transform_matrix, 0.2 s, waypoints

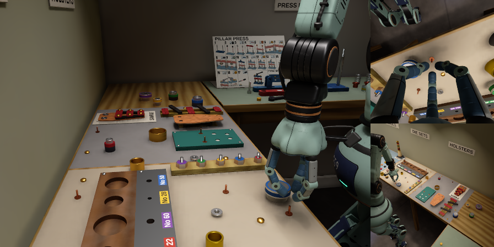R 241 241 57, 0 0 -100, 59 81 0, 15, tips 0 -16 146, 13 7 147, -13 8 146. Base. Camera 378 782 379, 12 -93 -33, -99 -13 0
matrix: -0.811 0.585 0.000 0.241 0.585 0.811 -0.001 0.241 -0.001 -0.001 -1.000 0.057; gripper: 0.015; thumb: 0.000 -0.016 0.146; index: 0.013 0.007 0.147; middle: -0.013 0.008 0.146
base: 0.000 0.000 0.000

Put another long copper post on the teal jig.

matrix: -0.768 0.640 0.000 0.241 0.640 0.768 -0.001 0.240 -0.001 -0.001 -1.000 0.049; gripper: 0.014; thumb: 0.000 -0.015 0.146
